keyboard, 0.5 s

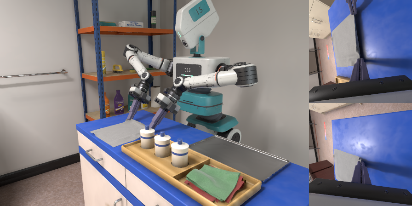R -141 380 1197, -37 80 -47, 66 58 48, 2. L -21 379 1033, -58 80 -17, 66 58 49, 2. Base. Camera 404, 0 24 97, 100 1 0

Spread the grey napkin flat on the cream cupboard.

R> a3 r9 s2 i1 l1 z18 L> a2 r9 s3 z18
